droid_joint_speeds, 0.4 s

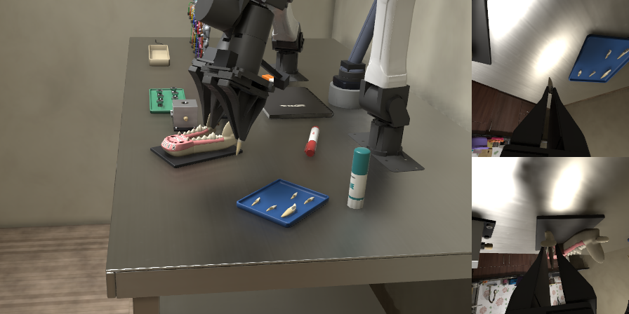R joints 60 54 50 38 104 17, 389 205 44, 51 39 -76, -61 79 0, 15. L joints -11 1 113 44 105 18, 377 389 88, 33 32 -89, -54 84 10, 7. Camera 616 1250 425, -24 -89 -39, -97 24 4

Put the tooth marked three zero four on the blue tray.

[-0.04, -0.26, 0.07, 0.03, -0.11, -0.13, 0.81, -0.23, -0.29, 0.47, -0.39, 0.20, 0.32, 0.97]
